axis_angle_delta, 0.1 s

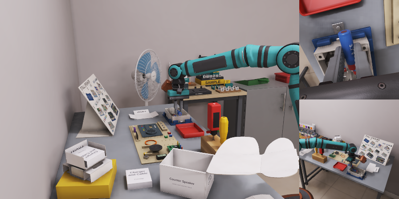R 504 -560 78, 0 1 -100, 100 -7 0, 17. Camera 998 720 515, -24 -94 -26, -96 26 -4

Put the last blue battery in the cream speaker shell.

position: -3.5 -4.9 -0.3; rotation: -0.91 0.42 0.01 0.5; gripper: 0.0
